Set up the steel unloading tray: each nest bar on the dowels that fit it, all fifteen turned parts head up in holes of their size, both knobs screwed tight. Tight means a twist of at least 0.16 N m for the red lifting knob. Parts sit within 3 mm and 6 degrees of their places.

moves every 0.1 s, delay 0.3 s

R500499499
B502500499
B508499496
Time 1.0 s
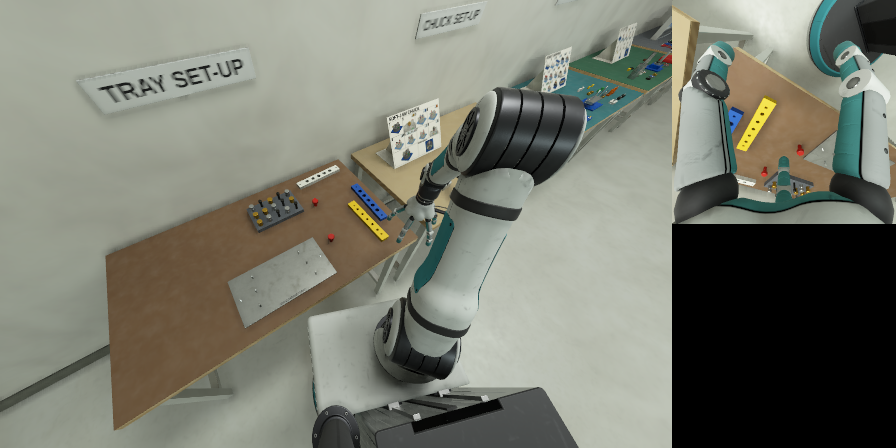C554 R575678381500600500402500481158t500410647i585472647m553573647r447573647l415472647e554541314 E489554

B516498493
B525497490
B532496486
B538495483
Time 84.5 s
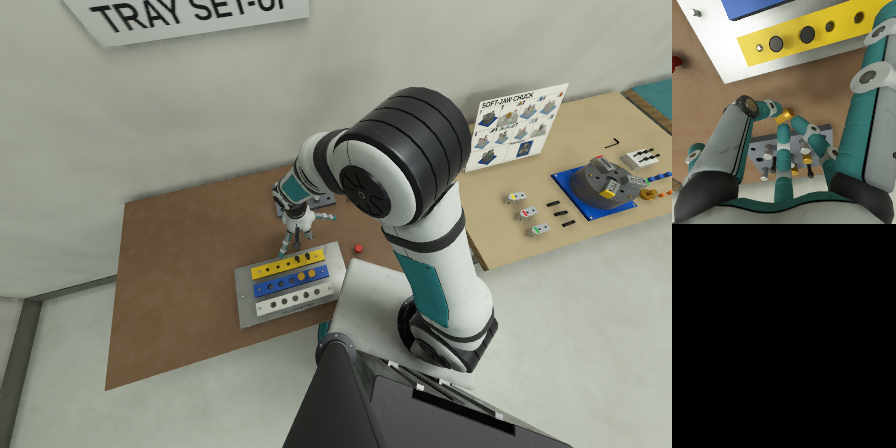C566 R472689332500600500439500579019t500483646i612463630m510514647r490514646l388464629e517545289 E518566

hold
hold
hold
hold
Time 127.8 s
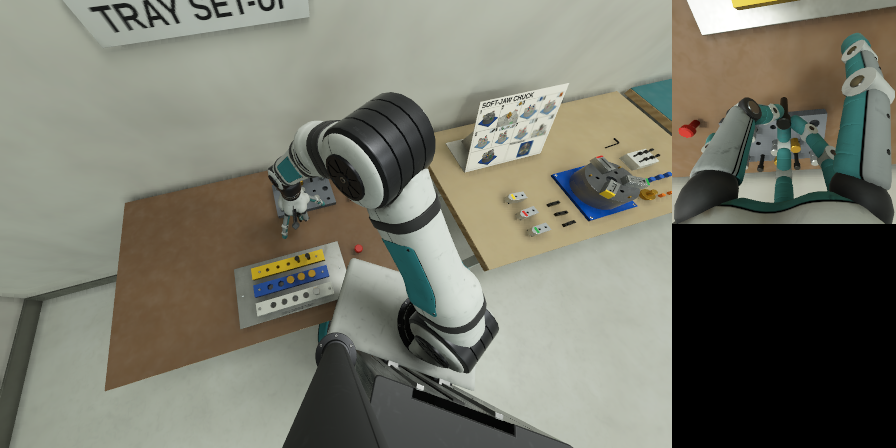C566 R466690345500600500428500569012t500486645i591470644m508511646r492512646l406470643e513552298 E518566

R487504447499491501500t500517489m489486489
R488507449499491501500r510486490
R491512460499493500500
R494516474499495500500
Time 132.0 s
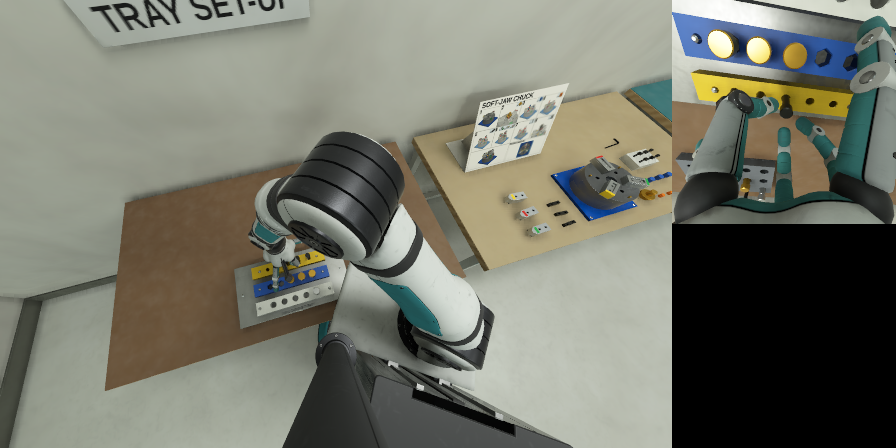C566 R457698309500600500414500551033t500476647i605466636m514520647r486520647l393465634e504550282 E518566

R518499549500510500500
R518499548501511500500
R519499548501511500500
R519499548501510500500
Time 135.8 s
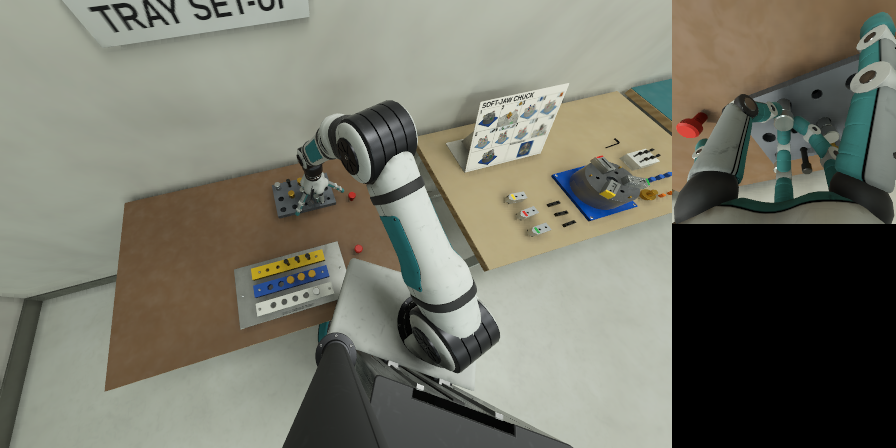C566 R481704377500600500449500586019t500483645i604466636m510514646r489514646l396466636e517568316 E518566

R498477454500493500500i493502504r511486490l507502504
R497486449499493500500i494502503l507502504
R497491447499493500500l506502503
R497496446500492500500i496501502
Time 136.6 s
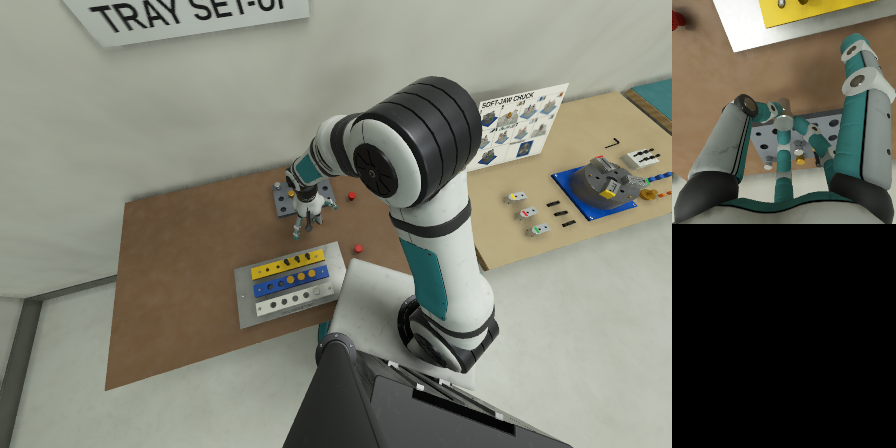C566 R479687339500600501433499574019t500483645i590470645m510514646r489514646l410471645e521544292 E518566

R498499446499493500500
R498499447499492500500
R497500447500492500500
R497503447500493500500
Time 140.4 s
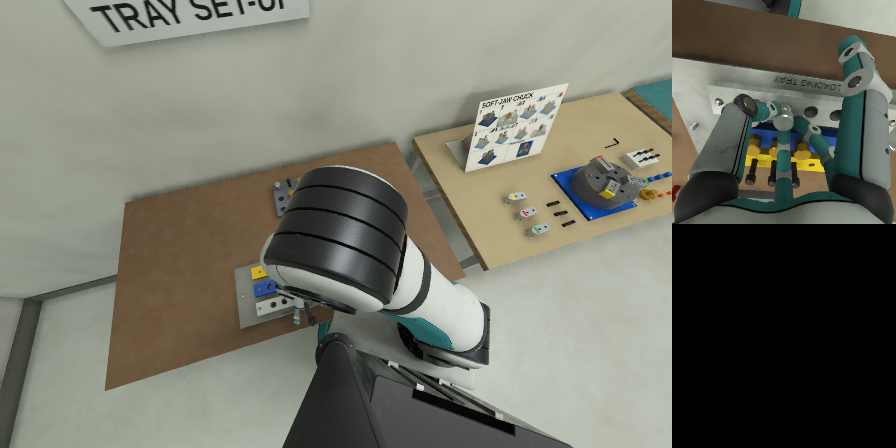C566 R474707279500600500413500550021t500481646i590470645m511515646r489515646l410471645e503547270 E518566

Rt500496500m503503500r497503500
Rt500496500r498503500
Ri502500499l499500499
R501492501i512496493m501502500r499502500l488496493
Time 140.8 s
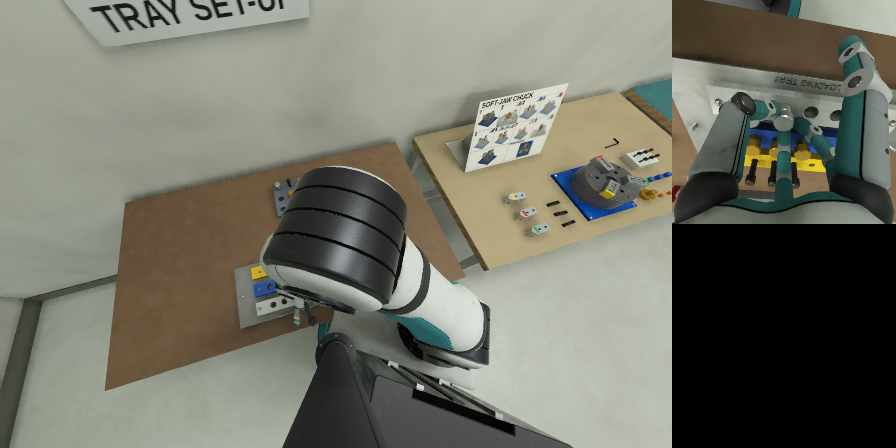C566 R474707279500600500413500550024t500480645i590470645m512516646r488516645l410471645e503547270 E518566

R501478503t500499501i513496492m501502500r499502501l484495490
R501472514500502500500t500498501i513496492l485495490
R499476531500505500500i512496491l490497493
R497485546500507500500i510497492l493498495
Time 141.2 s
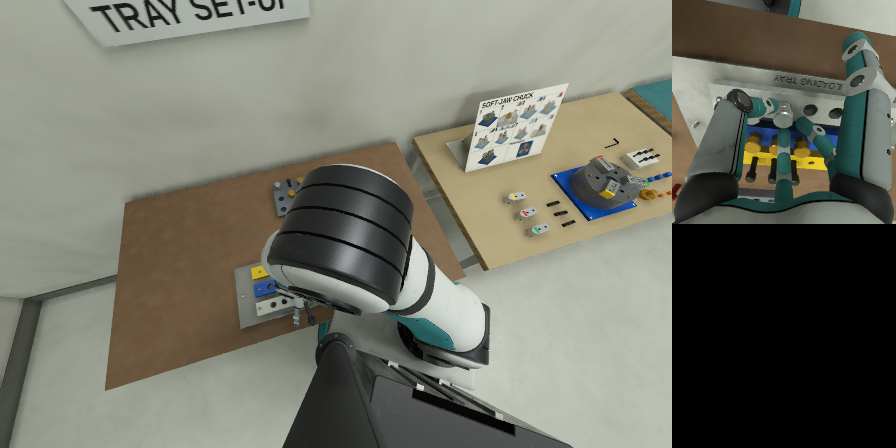C566 R474705279500600500413500550032t500476645i596469642m514519646r486519646l404469641e504546270 E518566

R496494552500507500500l494498496
R496499552500507500500l496499497
R497500552501507499500i502499498l498499498
R497499552501507500500
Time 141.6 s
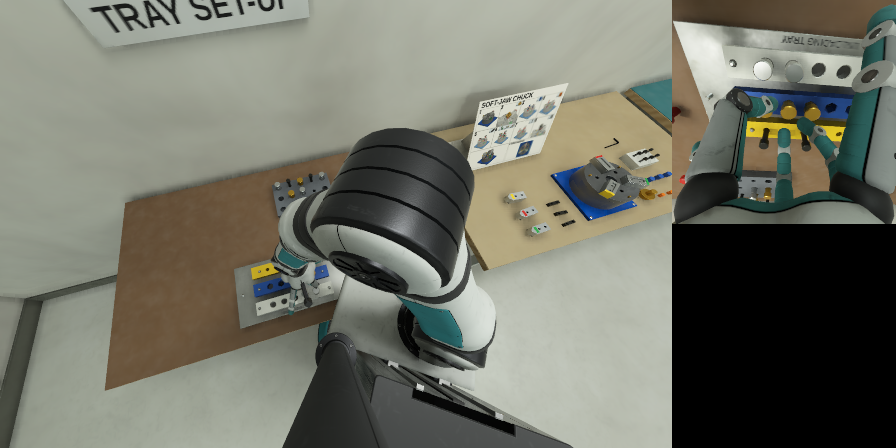C566 R473696294500600500417500556034t500475646i610464632m515520646r485520647l390464632e512541273 E518566

R497499552501507500500
R497499551501508500500
R496499551501507500500
R496499551501507500500
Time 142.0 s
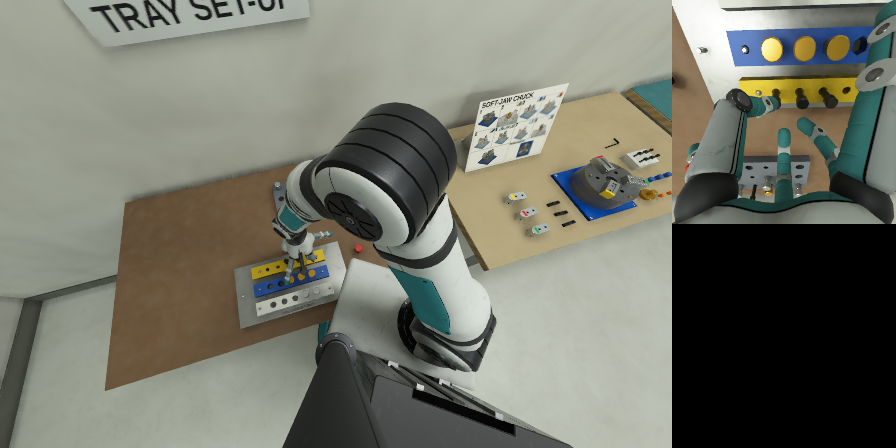C566 R471696317500600499424500565035t500474646i612463629m515520646r485520647l387463629e513545284 E518566

R497499551501507500500
R497499551500507500500
R496499551500507500500
R496499551501507500500
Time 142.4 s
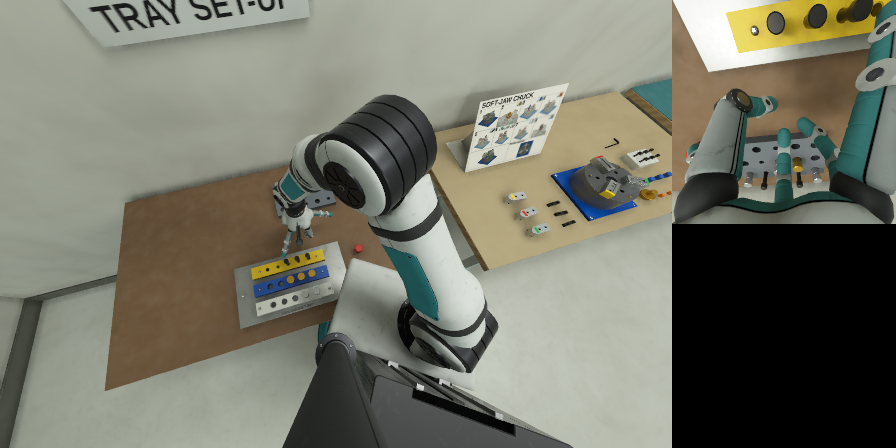C566 R470696339500600500431500573035t500474646i612463629m515520646r485520647l387463629e513550294 E518566

R497499551501507500500
R497499551501508500500
R496500551501508500500
R496503545501506500500
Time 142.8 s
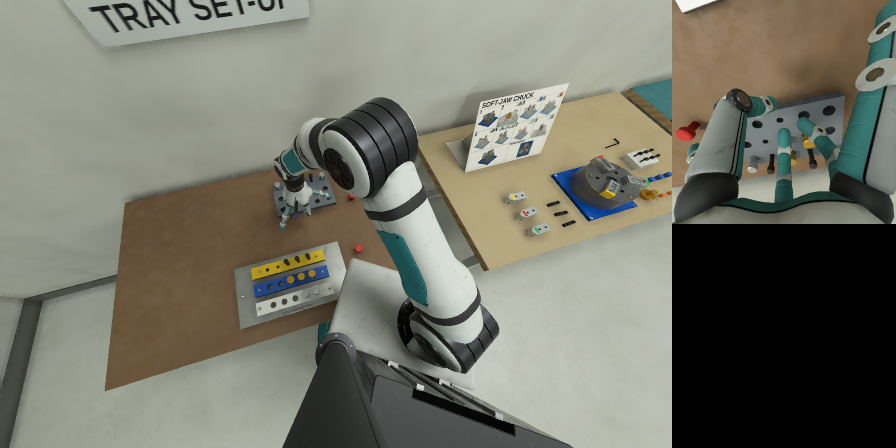C566 R468696365500600499440501580035t500474646i612463629m515520646r485520647l387463629e512561308 E518566

R498507535501504500500
R499507522501503501500
R500503508
hold
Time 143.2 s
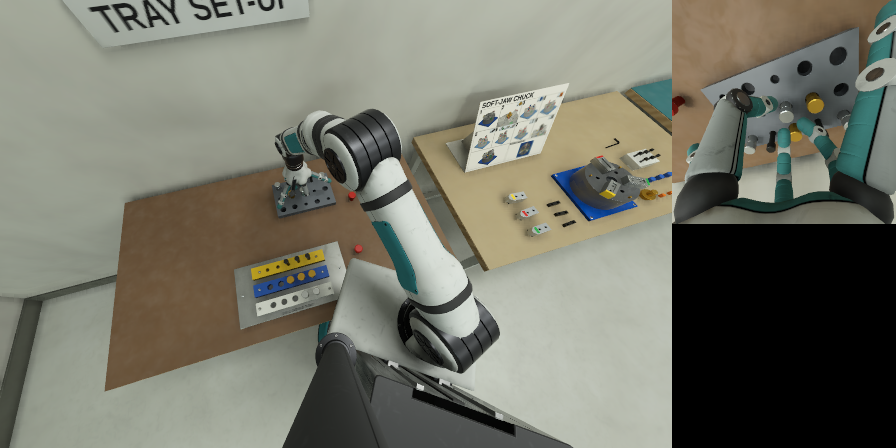C566 R466697383501600499448501585035t500474646i612463629m515520646r485520647l387463629e512571315 E518566

R501499498
hold
R500504499
R500512498
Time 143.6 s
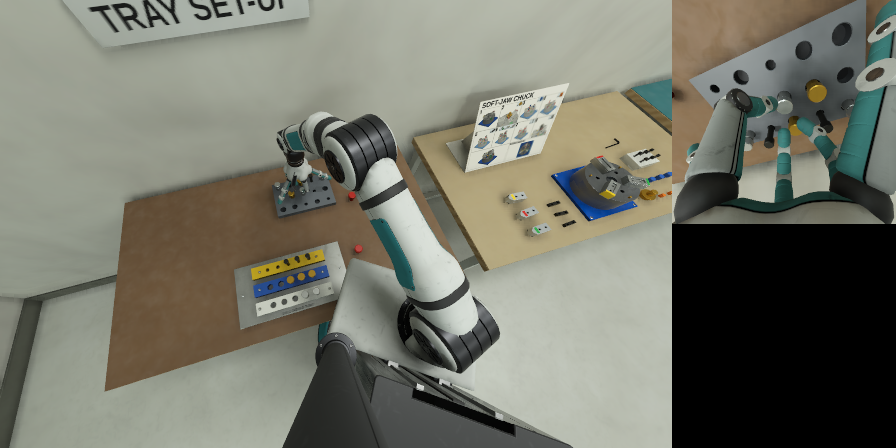C566 R466699387500600500449500586035t500474646i612463629m515520646r485520647l387463629e512575318 E518566

R500517497
R500516498
R501511499t500503500m498498500r502497500
R501505499t500504500m497497500r503496500
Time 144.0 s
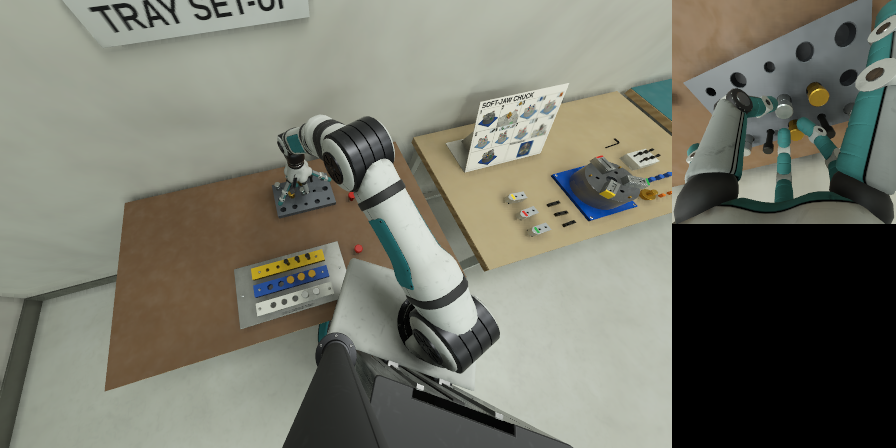C566 R466703387500600500449500586035t500474646i612463629m515520646r485520647l387463629e511577319 E518566

R501501499t500504500m497497500r503496500
Rt500504500m497496500r503496500
R501500498t500504500m498496500r502496500
R501500498t500502499m499499499r501498499
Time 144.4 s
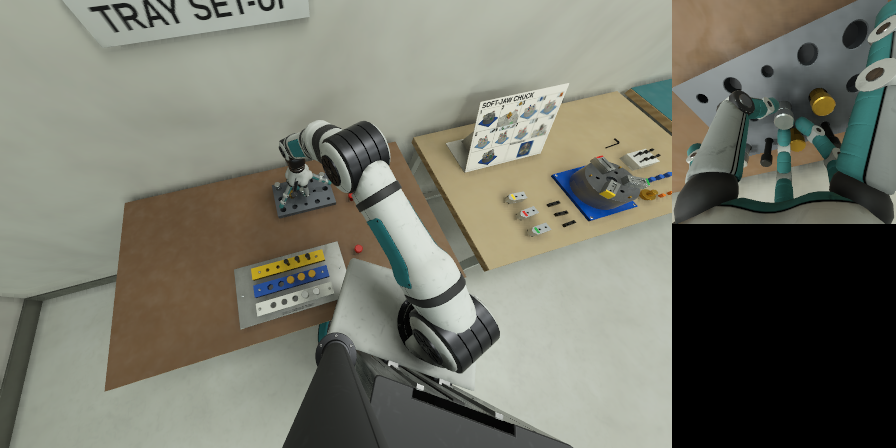C566 R466707387500600500449500586027t500478646i612463629m513518646r488517647l387463629e510580320 E518566

Rt500508495i497501503m496494496r505493495l502501502
Rt500514492i494502505m492490493r508489492l506502505
R500492499t500517490i494502505m491488492r510487491l506502505
R500480499t500518489i494502505m490487491r510486490l506502505
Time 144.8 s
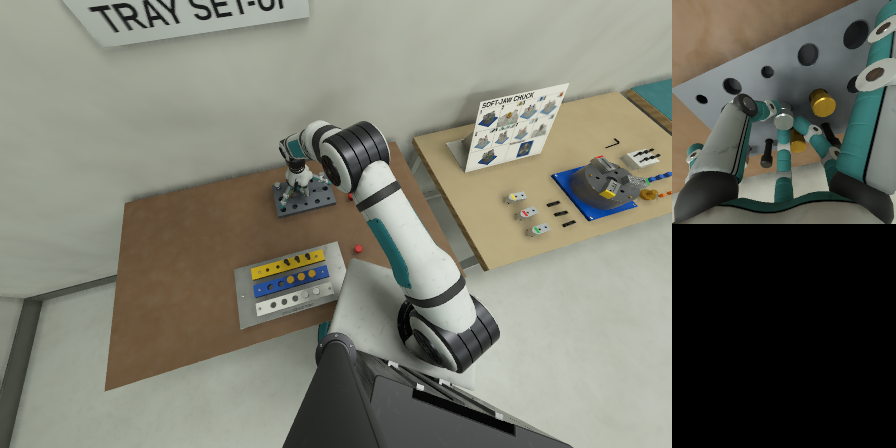C566 R466708386500600500449500586022t500481646i612463629m511516646r489515647l387463629e510580320 E518566

R501469493500499500500t500519488i494502505m490486490r511485489l506502505
R501461482500497500500i494502505r511484488l506502505
R500462468500495500500t500520487i494502504m490487490r511482487l506502504
R500471457500494499500i494502504m491488491l506502504
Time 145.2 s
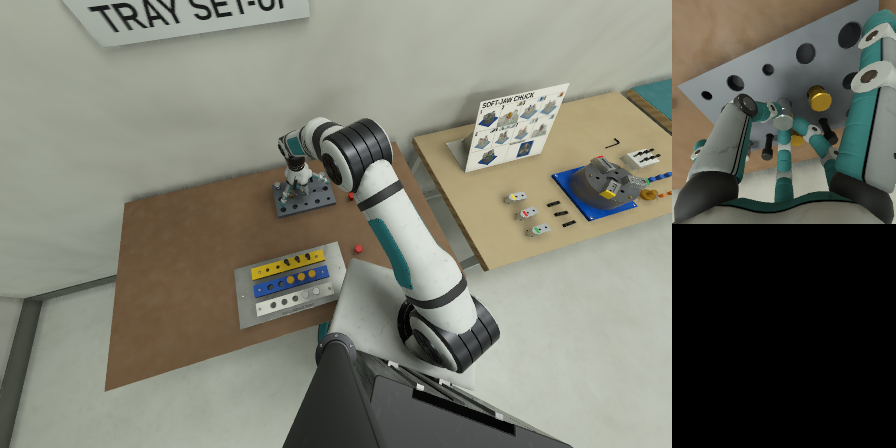C566 R466703386500600500449500586019t500483645i606465635m510514645r490515646l394466635e511578319 E518566

R500483450500494499500i495502503m491490492l506502504
R500490447500494500500t500521486i495502503m492491493r510480486l506502504
R501494446499494500500
R501496446499494500500i496501502m493492494r509479486l502501501
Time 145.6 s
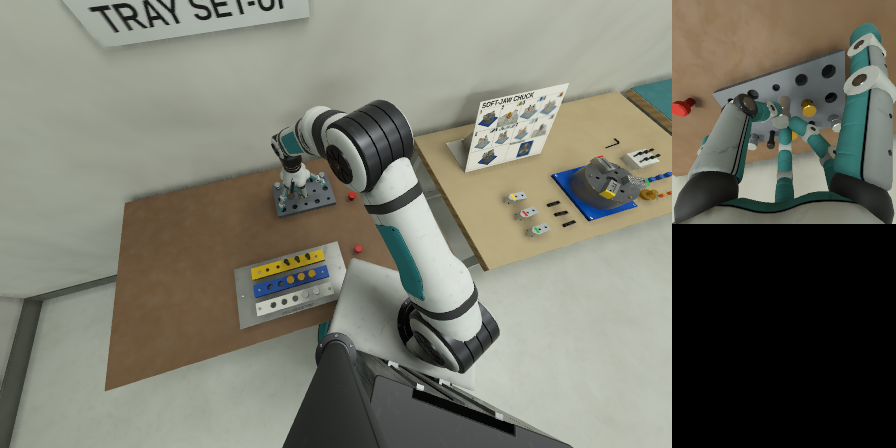C566 R466689372500600501443500582017t500482645i598468641m508511643r491516646l401468640e513563310 E518566

R500497446499494500500
R500498446500494500500i497501501l501500500
R501499446500494500500i497501501r509478486l502500501
R501499446499494500500i497501501l502501501
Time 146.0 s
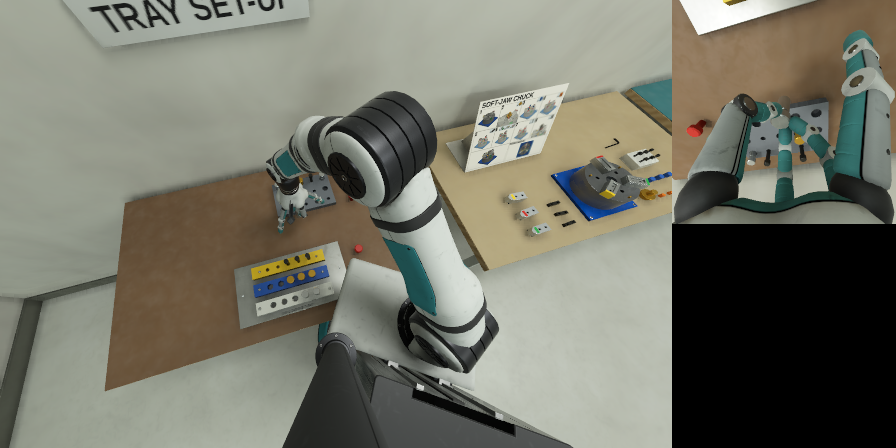C566 R465688346500600500435500576017t500483645i593470643m508511643r490516646l406470643e514550295 E518566

R500499446499494500500
R500499446499494500500m493493495r509478485l502501500
R501499446499494500500
R501499446500494500500r509477485l502500501
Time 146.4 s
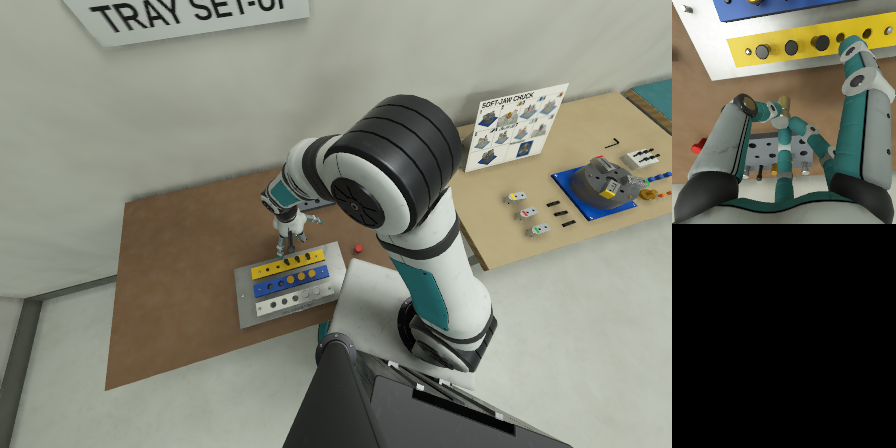C566 R465688326500600501429500570017t500483645i590471645m508511643r490516646l408470644e515545287 E518566

R501501447500494500500
R501504447499494500500
R500509449499494500500
R500515451499494500500m495494496r510477484
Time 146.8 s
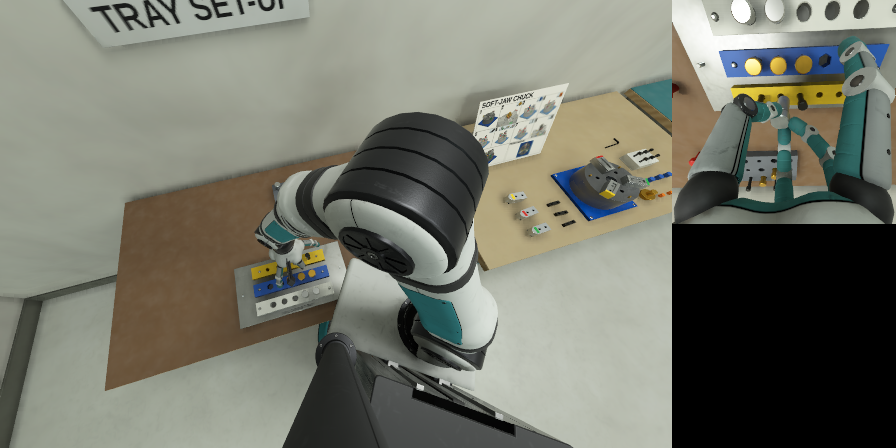C566 R465688302500600501423499564017t500483645i589471645m507511643r489516646l410471645e515540276 E518566

R501521460499495500500
R501526476499496500500
R501521489
R501510497
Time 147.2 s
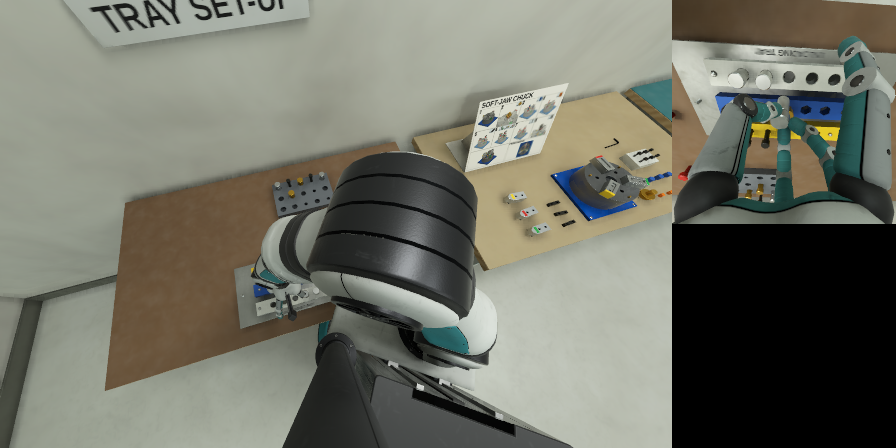C566 R465695279501600501417500556017t500483645i589471645m507511643r489515646l411471645e510541266 E518566

hold
Rm496495497r510476484
hold
R500499499501500500500
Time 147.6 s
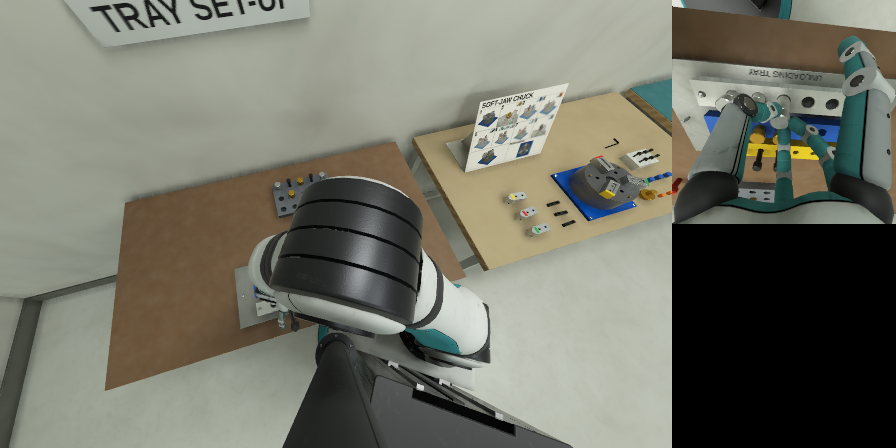C566 R465700276501600500416500554017t500483645i589471645m507511643r489515646l411471645e505544266 E518566

R499499498504500498500t499521486r510475483
R498499497506499496500
R498499497506500496500
R499499498505500497500t499521485m497496497r511475482
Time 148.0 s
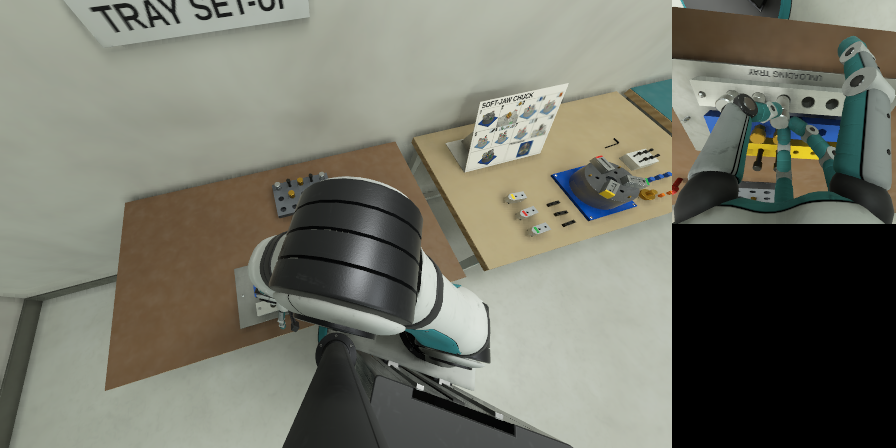C566 R465700276502600503416500554017t500483645i589471645m507512644r489515646l411471645e504545265 E518566

R500500499
R501501500501500500500
R501502500
R502504500
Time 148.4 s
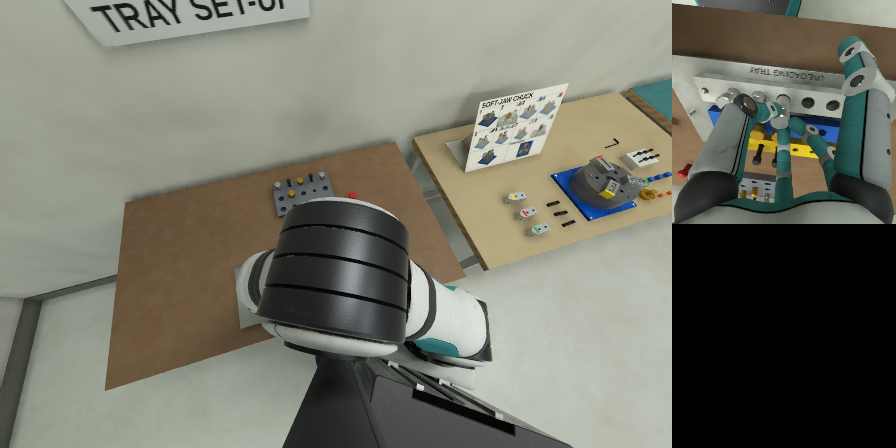C566 R464701275506599509416500554017t500483644i589471645m507512643r489515646l411471645e503545262 E518566

R502505500t499521486m498496498r511474481
R501504501
R501504501
R501504500
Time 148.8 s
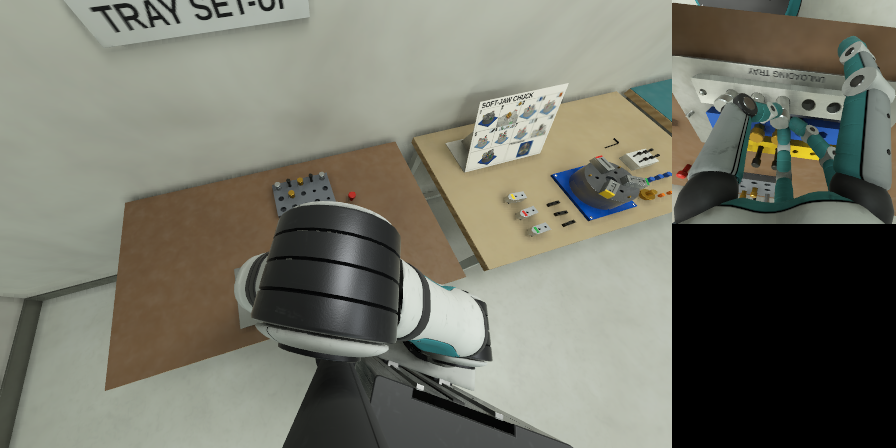C566 R464702275506599510416500554017t500483644i589471645m508512643r489516646l411471645e501546262 E518566

R501504500t499521486m498497499
R501504500t500511494m499499500r507486492
Rt500499500m500499500r500499500
R501500500m500500499r499500500
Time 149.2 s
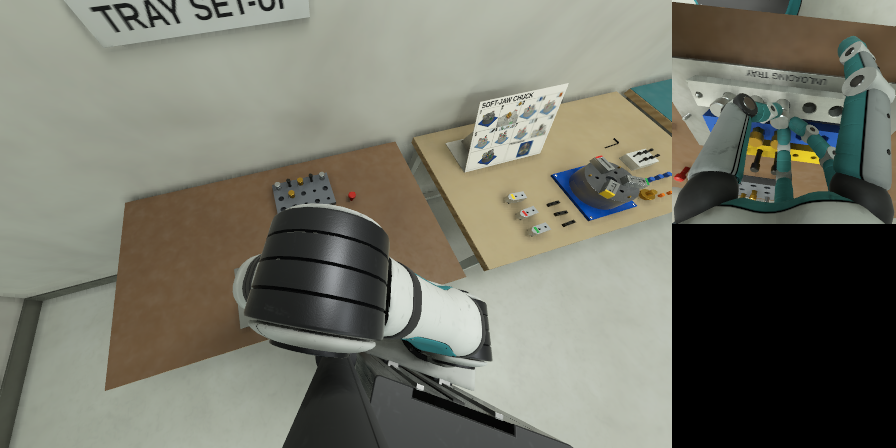C566 R464705275506599510416500554017t500483644i589471645m508512644r489516646l411471645e499548263 E518566

R501500500m500501499
Rt500500499m501501499r500500499
Rm501501500r499500499
Rt500496500i502500499m503504501r497504500l498500499
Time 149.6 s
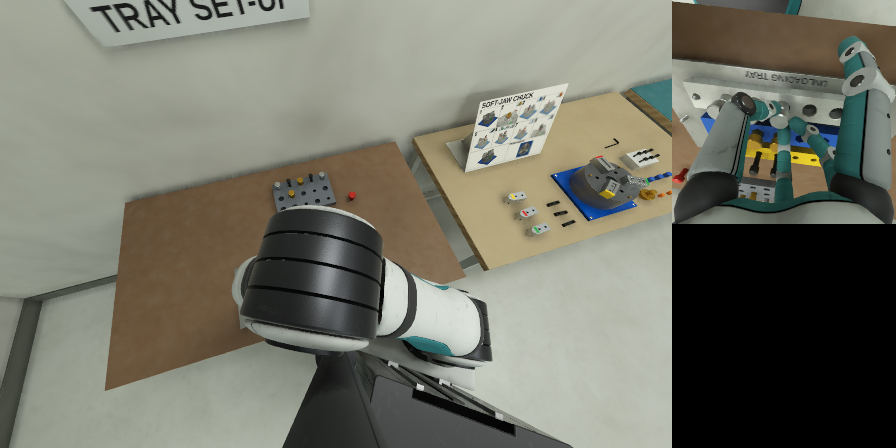C566 R464706275506599510416500554021t500481645i589471645m508513643r488517647l411471645e498549263 E518566

Rt500493501i511496494m505507502r496505500l488496493
Rt500493501i516495491m505507502l484495490
Rt500496501i513496492m504505502r499502500l484495489
Rt500499501i512496491m503503501l488496491
R502499500i509497493m502502501l491497493
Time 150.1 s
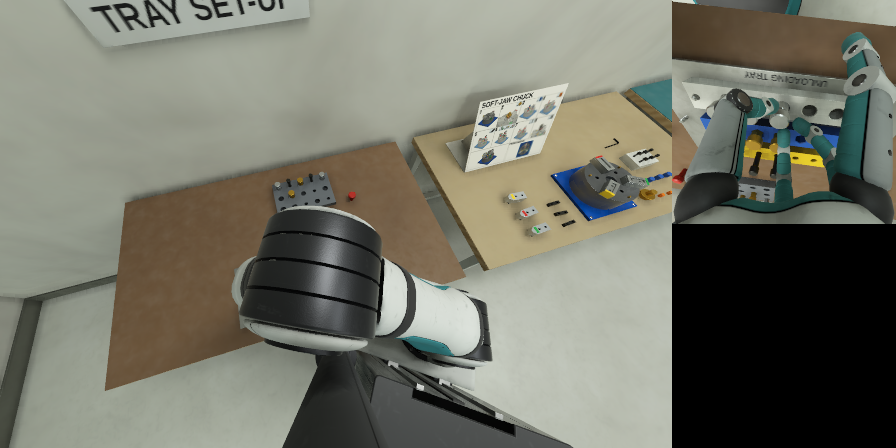C566 R464706275506599510416500554034t500474645i599468640m513519645r484521646l401468640e498549263 E518566

Ri507498494
hold
Rl499500499
Ri503499497
